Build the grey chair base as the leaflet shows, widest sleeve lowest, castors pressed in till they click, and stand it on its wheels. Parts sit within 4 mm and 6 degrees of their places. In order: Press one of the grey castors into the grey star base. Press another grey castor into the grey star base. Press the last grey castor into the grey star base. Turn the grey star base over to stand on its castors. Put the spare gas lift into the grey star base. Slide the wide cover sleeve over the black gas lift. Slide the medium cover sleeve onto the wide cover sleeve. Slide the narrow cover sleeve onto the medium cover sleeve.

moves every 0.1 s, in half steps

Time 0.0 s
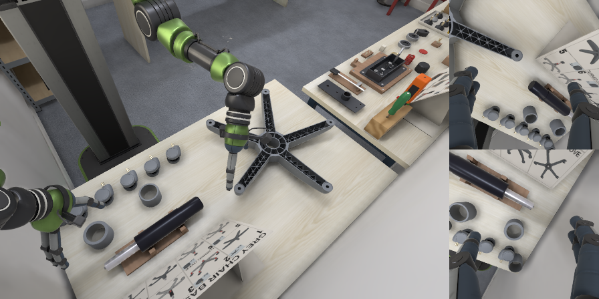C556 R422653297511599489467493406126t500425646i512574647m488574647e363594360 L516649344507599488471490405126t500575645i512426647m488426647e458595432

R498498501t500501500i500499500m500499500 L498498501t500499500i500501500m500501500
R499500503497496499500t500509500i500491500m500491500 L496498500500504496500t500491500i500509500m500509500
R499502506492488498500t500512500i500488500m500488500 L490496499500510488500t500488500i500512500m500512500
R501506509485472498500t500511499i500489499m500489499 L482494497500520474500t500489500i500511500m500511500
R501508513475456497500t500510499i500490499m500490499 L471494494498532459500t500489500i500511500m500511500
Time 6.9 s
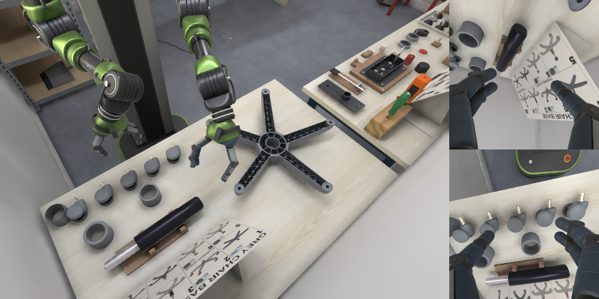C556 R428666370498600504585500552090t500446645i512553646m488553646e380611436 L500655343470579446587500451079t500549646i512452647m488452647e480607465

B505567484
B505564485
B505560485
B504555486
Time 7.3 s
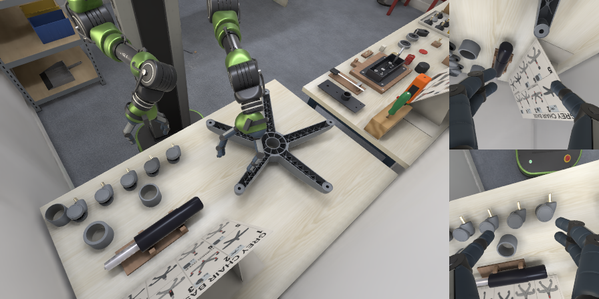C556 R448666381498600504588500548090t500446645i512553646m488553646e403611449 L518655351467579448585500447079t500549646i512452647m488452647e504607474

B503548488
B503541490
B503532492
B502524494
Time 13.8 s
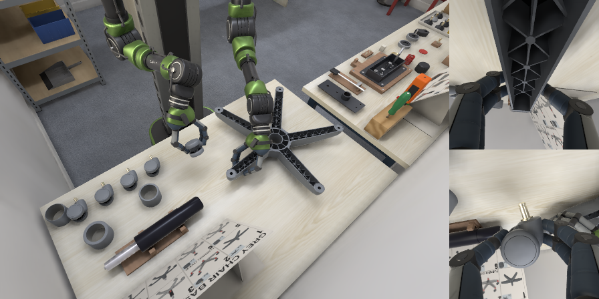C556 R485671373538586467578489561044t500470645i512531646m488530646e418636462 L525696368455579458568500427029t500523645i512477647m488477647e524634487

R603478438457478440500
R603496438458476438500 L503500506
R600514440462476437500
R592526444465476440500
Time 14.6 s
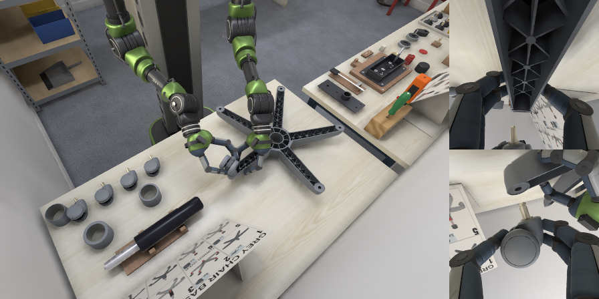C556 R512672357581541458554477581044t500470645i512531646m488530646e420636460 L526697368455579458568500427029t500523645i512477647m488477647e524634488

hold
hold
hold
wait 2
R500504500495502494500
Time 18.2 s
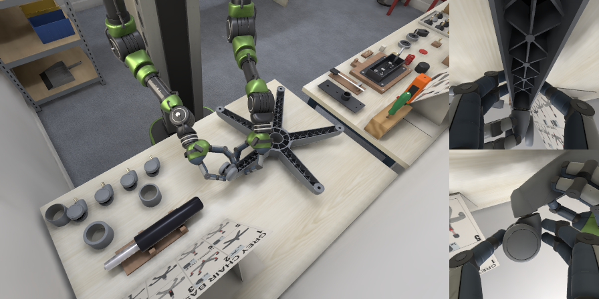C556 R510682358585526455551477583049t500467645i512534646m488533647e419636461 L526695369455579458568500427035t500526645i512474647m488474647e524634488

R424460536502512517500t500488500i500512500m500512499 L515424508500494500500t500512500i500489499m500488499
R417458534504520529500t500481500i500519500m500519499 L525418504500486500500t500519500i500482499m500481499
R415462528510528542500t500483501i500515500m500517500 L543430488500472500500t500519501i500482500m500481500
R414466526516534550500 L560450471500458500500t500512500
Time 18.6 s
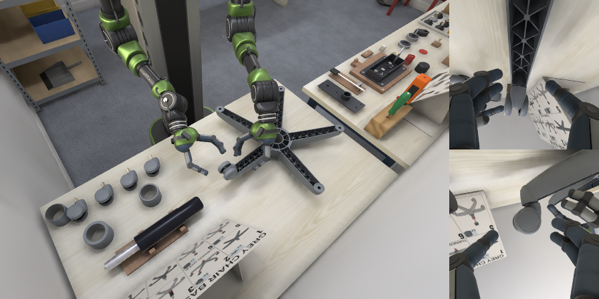C556 R497676363577538448561483578083t500450645i512550647m488549647e411635471 L530683369458579455573500431069t500544646i512458647m488458647e524635491

R412472522522536555500t500496500m500504500 L575472457500444500500
R412478522528536558500 L585486454500436500500
R411486521535534557500 L593494457500430500500
R411494521539534556500 L600496464499428499500
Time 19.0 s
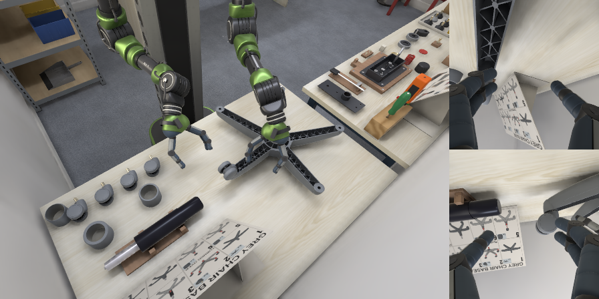C556 R482673366550566443578495562090t500446645i512552647m488553647e409635472 L543680362474579444591501458079t500549645i512453647m488452647e525633485

R410504519547530552500 L604496472499428499500
R411514518550528549500 L607496482499428499500
R410524516557526546500 L608496489499428499500
R410536513560524543500 L609498496499428499500
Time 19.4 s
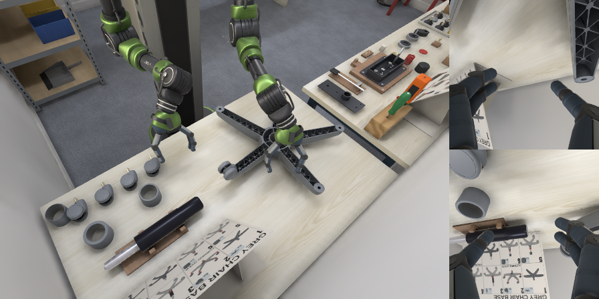C556 R467676369520589458587503549090t500446645i512552647m488553647e415636466 L561680358498579438600500497079t500549645i512453647m488452647e527631477

R410544513563522537500 L608500500499430499500
R409552512566520532500 L603502504500436500500
R412558512567518526500 L585502505501448499500
R416558511564516521500 L562502503501460499500
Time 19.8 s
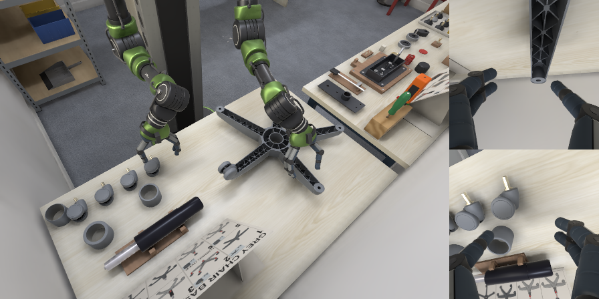C556 R452684372499600492592504540090t500446645i512552647m488553647e423636457 L578680358520579442594500533079t500549645i512453647m488452647e530627468

R431548510553512514500 L535500503
R450536507539508508500 L517498504500488500500
R470520505524504506500
hold
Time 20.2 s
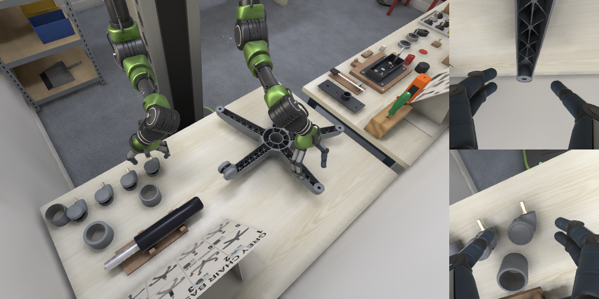C556 R443691374494598518593500536090t500446645i512552647m488553647e426635449 L583680358526579444590500543079t500549645i512453647m488452647e531625465

hold
hold
hold
R500506500504500502500t500505500i500496500m500496500 L500506500t500495501i500504500m500503500
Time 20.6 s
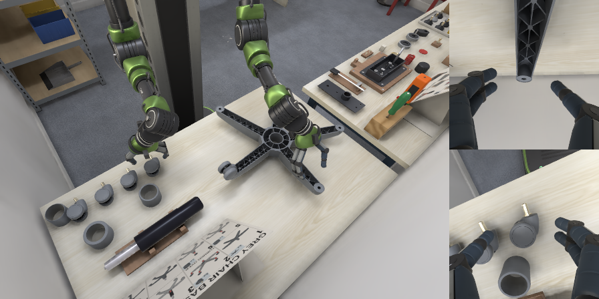C556 R442692374493598520594500535089t500446645i512552647m488553647e426635448 L583680358526579444590500543079t500549645i512453647m488452647e531625465

R500516500508500503500i500495500m500495500 L500516500t500495501m500504500
R501532499517500507500t500505500i500495500m500495500 L500534500t500495500i500505500
R500542497521500508500t500505500i500495500m500495500 L503548500t500496500i500505500m500504500
R501548499522500510500t500505500i500495500m500495500 L503556500t500496500i500505500m500504500
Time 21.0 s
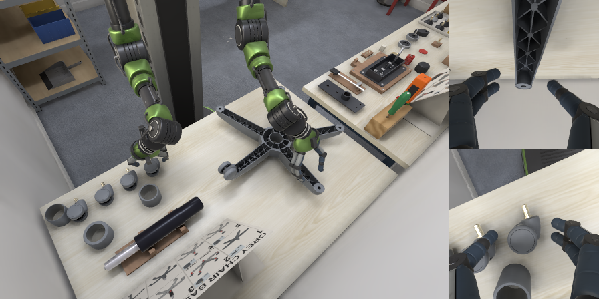C556 R442697374489595528594500535077t500453645i512546646m488547647e428634443 L583686357526579444590500543068t500543646i512458647m488457647e531624463

R500548500518500508500t500505500i500495500m500495500 L501556501t500495500i500505500m500504500
R500540500t500505500i500495500m500495500 L500550503t500495500i500505500m500505500
R499530501t500505500i500495500m500495500 L500540503t500495500i500505500m500505500
Rt500505500i500495500m500495500 L500528503t500495500i500505500m500505500
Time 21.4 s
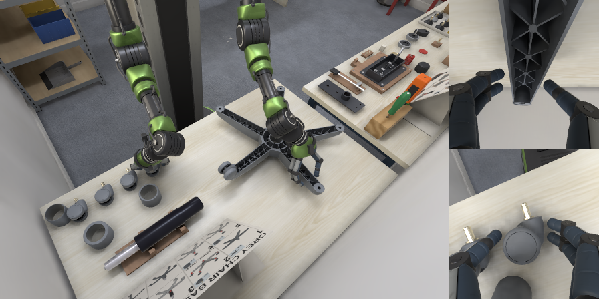C556 R442703374486593535594501535065t500459645i512541646m488541647e431633438 L584694357526579444590500543057t500537646i512464647m488462647e532623461

R500508503t500505500i500495500m500495500 L499520501t500495500i500505500m500505500
Rt500505500i500495500m500495500 Lt500495500i500505500m500505500
Rt500505500i500495500m500495500 Lt500494500i500505500m500506500
Rt500505500i500495500m500495500 Lt500494500i500506500m500506500
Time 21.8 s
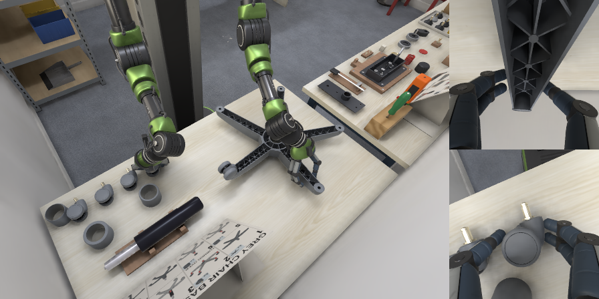C556 R442704374486593534594501535054t500465645i512535647m488535647e431633438 L584696357526579444590500543044t500530646i512470647m488468647e533622460

Rt500505500i500495500m500495500 L500498503t500494500i500506500m500506500
Rt500505500i500495500m500495500 Lt500494500i500506500m500506500
Rt500505500i500495500m500495500 Lt500494500i500506500m500506500
Rt500504499i500497499m500497499 Lt500500499i500506500m500506500
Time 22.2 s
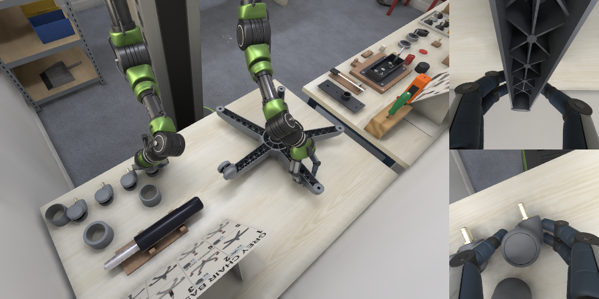C556 R442704374486593534594500535047t500468646i512532647m488532647e431633438 L584696357526579444590500543033t500525646i512475647m488475647e533622460

Rt500513497i500490498m500490498 Li500501499m500506499
Rt500522493i500484496m500483496 Lt500493498i500504499m500504499
R499496501t500524492i500481495m500481495 L499498501t500482495i500510497m500508497
R499488501496500498500i500480495m500480495 L495498497500502500500t500474491i500516495m500514495
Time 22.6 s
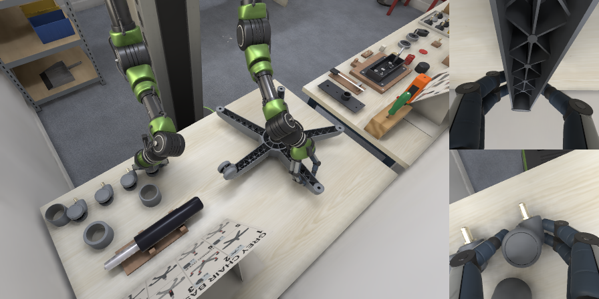C556 R442704374487593534594500535044t500471644i512531646m488531647e431633438 L584696357526579444590500543030t500524645i512476647m488476647e533622460

R500474503490500495500 L489498491500506500500t500474489i500519493m500518493
R504452504479498492500 L474498475500518500500t500476490i500520493
R513428502470498487500 L458496459500530500500
R534410496460494482500 L439496447500542500500
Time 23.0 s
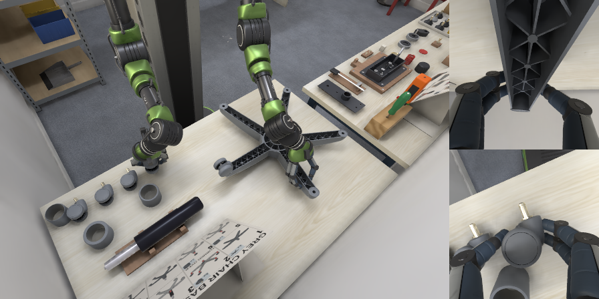C556 R443698374490596526593500536043t500471644i512531646m488531647e428634444 L580697354522579443594500535029t500523645i512476647m488476646e532621459

R557402489453490480500 L427494442500548500500
R582402483449484476500 L415498447500552500500
R599406479446480473500 L409498458499554501500
R612414475447478467500 L405496472497556500500
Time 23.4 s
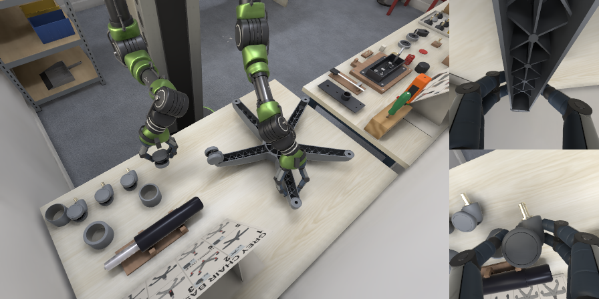C556 R457681370503600494590500544043t500471644i512531646m488531647e425636453 L565697345502579439600500504029t500523645i512476647m488476646e531621457

R619422474445478463500 L404498486497556500500
R622432471446478457500 L404498500499554499500
R623444470446476452500 L406498515500554500500
R625460469449474446500 L408498529500554500500
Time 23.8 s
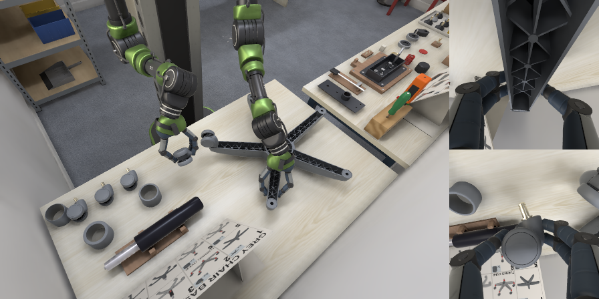C556 R477670364528590467582495556043t500471644i512531646m488531647e423636457 L549696344484579441596500473029t500523645i512476647m488476646e528624462

R628476469454474442500 L413498543499554501500
R626494467457474440500 L419500559499554501500
R625508466461472438500 L428500573500554500500
R622522468467472439500 L440502580500554500500
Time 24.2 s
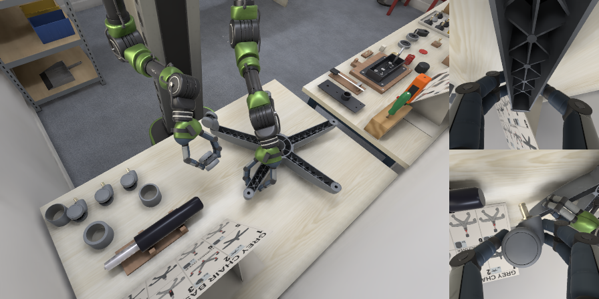C556 R498669358560566455570485570043t500471644i512531646m488531647e420636460 L535696353467579449584500445029t500523645i512476647m488476646e526629472

R613528471471472440500 L452500584500550500500
R592528477479478449500 L465500572500542500500
R566522484485482462500 L477502558500532500500
R537514491 L488502538
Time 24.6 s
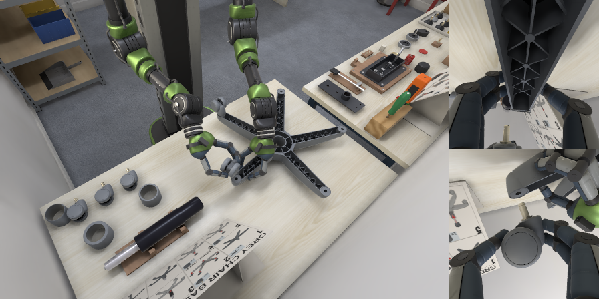C556 R514672354580542457555477580043t500471644i512531646m488531647e422636458 L529696363456579457569500428029t500523645i512476647m488476646e525633482

R517508495496494490500
hold
hold
hold
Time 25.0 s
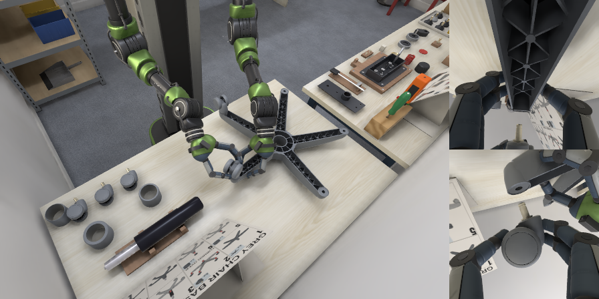C556 R515673353582540458553477581043t500471644i512531646m488531647e423636457 L529697365455579458568500427029t500523645i512476647m488477646e525633484

hold
R500506503502502496500
R501514501505504493500 L500498503
R503520503506504495500
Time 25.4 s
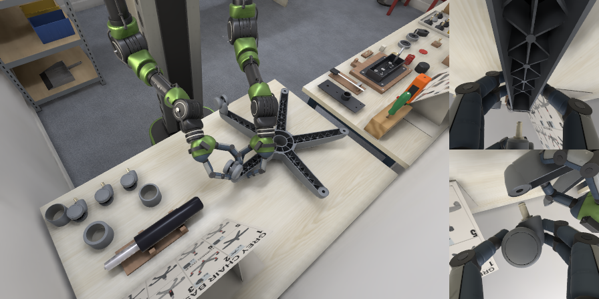C556 R515674353582538458554474580043t500471644i512531646m488531647e423636457 L529697365455579458568500427029t500523645i512476647m488476646e525633484

R503520503506504495500
R500520503
R500516503
R499516501
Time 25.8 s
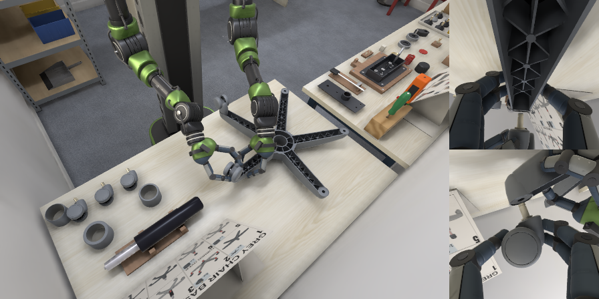C556 R515678353582538457554472579043t500471644i512531646m488531647e424636456 L529697365455579458568500427029t500523645i512476647m488476646e525633484

R499518501
R499522501
R500530503
R500538503
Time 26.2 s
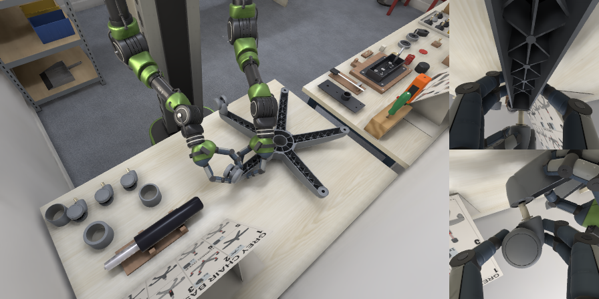C556 R515681353582537457554472579043t500471644i512531646m488531647e424636456 L529698365455579459568500426029t500523645i512476647m488476646e525633484

R498548504
R498552504
R497552505
R499528501
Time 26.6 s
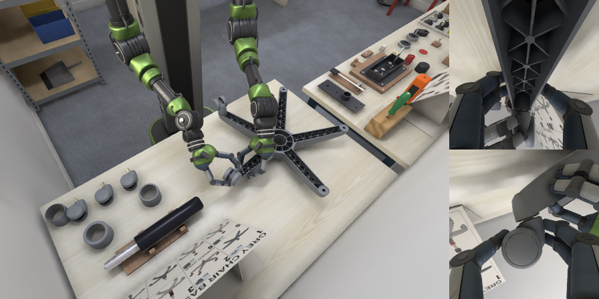C556 R516687353583537457554471579043t500472644i512532646m488531647e425636454 L529698365455579459568500427029t500523645i512477647m488477646e525633484

R497520503
R497504503
R500492503
R500482503
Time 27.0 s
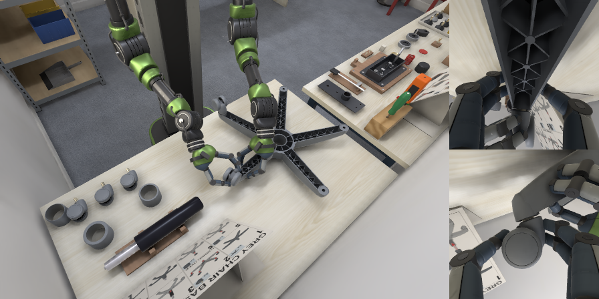C556 R515686353583537458554471579043t500472644i512532646m488531647e425636454 L529698365455579459568500427029t500523645i512477647m488477646e525633484

R499476501
R499480501
hold
hold
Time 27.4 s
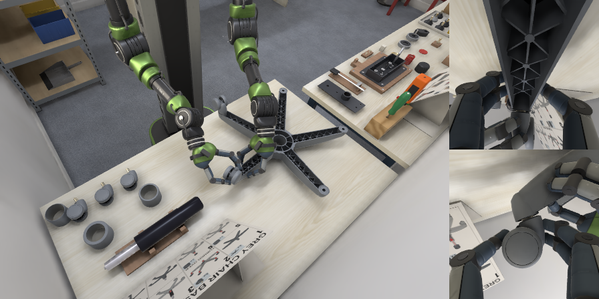C556 R515684354582538457554472579043t500472644i512532646m488532647e425636455 L529696365455579458568500427029t500523645i512476647m488477646e525633484

hold
hold
Rt500511497i500490498m500490498 L500498503t500488496i500510497m500509497
R497494503t500501500i500500501m500499500 L500496503t500501500i500501500m500501500
R490490507t500499500i500501500m500501500 L500494503t500502500i500499500m500499500
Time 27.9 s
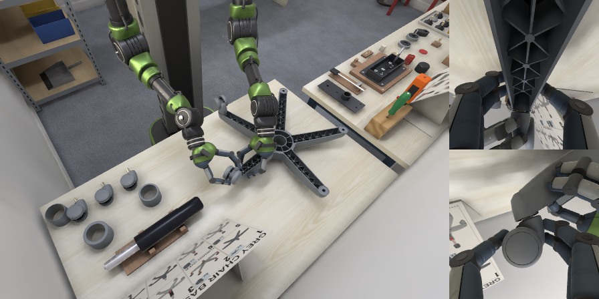C556 R515684353582538457554472579046t500470644i512533647m488533647e425636455 L529696365455579458568500427032t500525645i512475647m488476646e525633484

R480484510t500498500i500502500m500502500 L501488504t500502500i500498500m500498500
R464474519500500500500t500497500i500503500m500503500 L504468507t500503500i500497500m500497500
R446462527500502503500t500491500i500508499m500507499 L508444509t500508500i500493500m500493500
R426456529504506513500t500480501i500515500m500515500 L514424506500494500500t500516500i500485499m500484500
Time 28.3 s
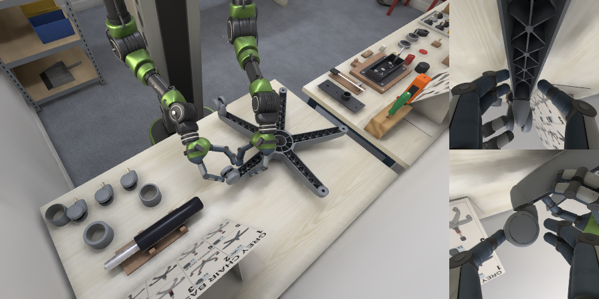C556 R509679356581539457555472579058t500464645i512538647m488538647e421636459 L530691366455579458568500427043t500530645i512470647m488470647e525633485

R411454526506510524500t500479501i500517500m500517500 L524416503500486500500t500520500i500480499m500480500
R396458518511514539500t500486501i500512500m500512500 L542430487500472500500t500516500
R386464511516518550500t500494500 L560452471500458500500
R379472506522520558500 L576474459500444500500i500497500
